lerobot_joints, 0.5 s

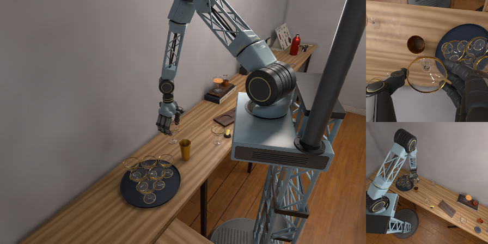R joints 37 49 15 122 -46 15 -50, 537 -216 267, -1 0 -100, 37 93 0, 87, tips 0 -57 176, 30 47 178, 0 53 178, -30 45 178. Torso joints 924. Camera 172 817 1072, 22 -79 -58, -97 -24 -5
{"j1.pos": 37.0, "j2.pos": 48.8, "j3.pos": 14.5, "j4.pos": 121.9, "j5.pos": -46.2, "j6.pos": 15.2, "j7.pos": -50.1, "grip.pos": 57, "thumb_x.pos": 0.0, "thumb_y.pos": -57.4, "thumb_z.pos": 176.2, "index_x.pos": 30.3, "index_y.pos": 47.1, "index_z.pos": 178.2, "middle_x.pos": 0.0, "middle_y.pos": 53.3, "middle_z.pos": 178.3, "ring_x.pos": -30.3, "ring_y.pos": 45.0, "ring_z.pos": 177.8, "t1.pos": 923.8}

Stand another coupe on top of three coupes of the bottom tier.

{"j1.pos": 23.6, "j2.pos": 49.0, "j3.pos": 15.3, "j4.pos": 122.5, "j5.pos": -49.6, "j6.pos": 15.3, "j7.pos": -45.1, "grip.pos": 47, "thumb_x.pos": 0.0, "thumb_y.pos": -47.7, "thumb_z.pos": 176.1, "index_x.pos": 30.3, "index_y.pos": 42.7, "index_z.pos": 178.0, "middle_x.pos": 0.0, "middle_y.pos": 42.9, "middle_z.pos": 178.0, "ring_x.pos": -30.3, "ring_y.pos": 42.2, "ring_z.pos": 177.6, "t1.pos": 923.5}
